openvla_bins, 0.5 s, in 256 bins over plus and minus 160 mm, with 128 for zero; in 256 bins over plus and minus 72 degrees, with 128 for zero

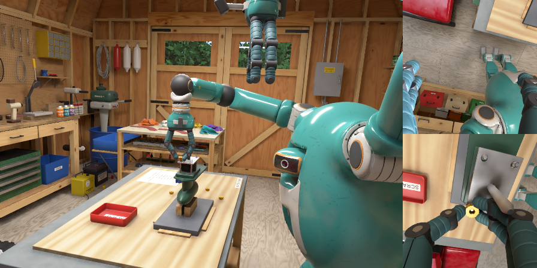R -72 72 985, -4 99 16, 100 3 4, 10, tips 0 -14 145, 12 12 146, -12 14 147. L 100 -107 532, -5 98 17, 4 -17 98, 126, tips 0 75 145, 12 -74 147, -12 -74 147. Base. Camera 485, 5 -98 -17

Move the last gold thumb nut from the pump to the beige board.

129 129 129 124 224 144 32 128 126 128 128 130 128 128 130 128 128 128 128 128 128 128 255 128 128 128 128 128 128 128 128 128 128 128 128
